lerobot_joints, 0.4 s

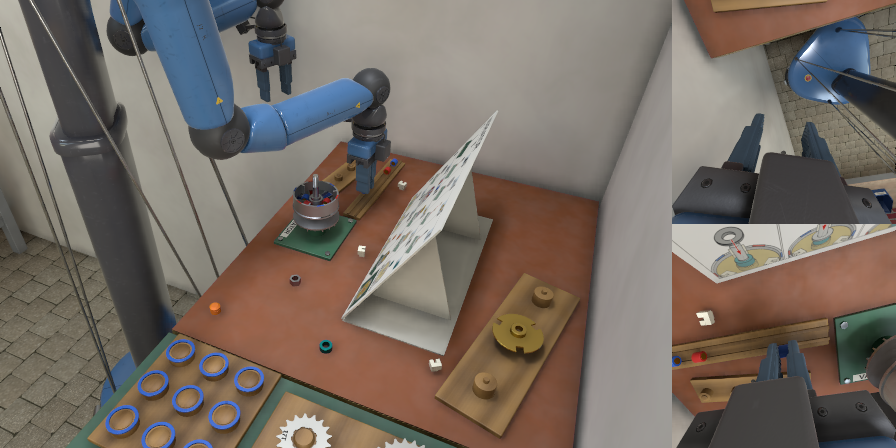R joints -26 3 92 0 -95 65, 417 -51 50, 0 0 -100, -63 -78 0, 12. L joints -12 -28 141 0 -113 -48, 251 180 175, 1 0 -100, -86 -50 -1, 49. Torso joints 840. Base. Camera 170 -992 704, 15 77 -62, 98 -18 1
{"right_j1.pos": -26.0, "right_j2.pos": 2.9, "right_j3.pos": 92.0, "right_j4.pos": 0.0, "right_j5.pos": -94.9, "right_j6.pos": 64.7, "right_grip.pos": 13, "left_j1.pos": -11.9, "left_j2.pos": -27.6, "left_j3.pos": 141.1, "left_j4.pos": -0.1, "left_j5.pos": -112.7, "left_j6.pos": -47.9, "left_grip.pos": 52, "t1.pos": 840.2, "forward.pos": 0.0, "left.pos": 0.0, "turn_left.pos": 0.0}

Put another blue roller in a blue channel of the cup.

{"right_j1.pos": -25.5, "right_j2.pos": -0.6, "right_j3.pos": 102.6, "right_j4.pos": -0.4, "right_j5.pos": -102.2, "right_j6.pos": 47.9, "right_grip.pos": 10, "left_j1.pos": -11.9, "left_j2.pos": -27.5, "left_j3.pos": 141.1, "left_j4.pos": -0.1, "left_j5.pos": -112.7, "left_j6.pos": -48.0, "left_grip.pos": 52, "t1.pos": 840.1, "forward.pos": 0.2, "left.pos": 0.0, "turn_left.pos": 0.0}
